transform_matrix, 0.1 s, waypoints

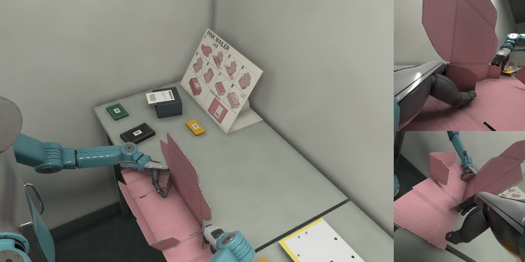R 561 -219 36, 10 6 -99, 9 99 7, 60, tips 15 9 124, 21 84 125, 4 85 125. L 557 66 9, -5 -86 -51, -86 30 -42, 42, tips 34 -23 123, 20 -83 125, 4 -78 125. Base. Camera 224 -706 1037, 37 65 -66, 87 -49 0
right matrix: -0.991 0.093 0.096 0.561 0.098 0.994 0.056 -0.219 -0.090 0.065 -0.994 0.036; gripper: 0.060; thumb: 0.015 0.009 0.124; index: 0.021 0.084 0.125; middle: 0.004 0.085 0.125
left matrix: -0.512 -0.858 -0.045 0.557 -0.419 0.296 -0.858 0.066 0.750 -0.420 -0.511 0.009; gripper: 0.042; thumb: 0.034 -0.023 0.123; index: 0.020 -0.083 0.125; middle: 0.004 -0.078 0.125
base: 0.000 0.000 0.000

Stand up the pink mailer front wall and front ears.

right matrix: -0.994 0.046 0.095 0.533 0.052 0.997 0.054 -0.195 -0.092 0.059 -0.994 0.036; gripper: 0.061; thumb: 0.016 0.010 0.124
left matrix: -0.520 -0.853 -0.042 0.553 -0.434 0.306 -0.848 0.066 0.736 -0.423 -0.529 -0.004; gripper: 0.051; thumb: 0.015 -0.013 0.125; index: 0.021 -0.080 0.126; middle: 0.004 -0.077 0.125
base: 0.001 0.000 0.000
